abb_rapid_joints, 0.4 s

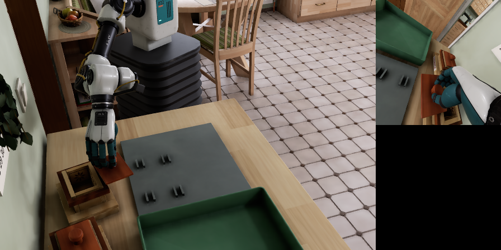R joints 34 48 84 23 -88 34, 510 -597 990, 0 -1 -100, 71 -70 0, 23, tips 16 33 124, 23 69 125, 4 71 123, -12 82 122, -27 84 109. Torso joints 327. Base. Camera 1314 -1026 1679, -62 55 -56, 69 72 -5
MoveAbsJ [34.4,48.2,84.3,22.7,-87.6,34.4], vmax, fine, tool0;
g_MoveTo 22.7;
Set_thumb [15.5,32.7,124.4];
Set_index [22.8,69.5,124.9];
Set_middle [3.8,71.3,123.1];
Set_ring [-12.2,81.6,121.8];
Set_little [-27.3,83.7,108.8];
Set_torso [326.5];
Set_base [0.0,0.0,0.0];

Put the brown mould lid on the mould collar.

MoveAbsJ [22.6,64.6,83.9,38.6,-78.4,39.7], vmax, fine, tool0;
g_MoveTo 7.8;
Set_thumb [15.8,44.6,121.0];
Set_index [22.4,64.8,123.8];
Set_middle [4.3,66.2,121.6];
Set_ring [-12.2,82.1,121.7];
Set_little [-27.2,83.8,108.7];
